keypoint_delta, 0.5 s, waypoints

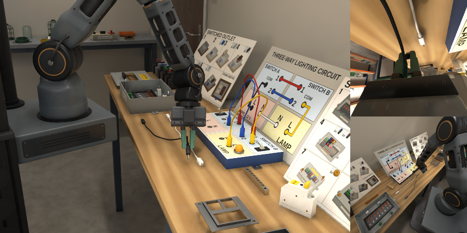R 39 433 945, 0 91 -41, 100 1 2, 11. Base. Camera 492, 0 35 94, 100 -1 0

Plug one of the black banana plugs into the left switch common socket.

R518470486514521623491521610 B500500500
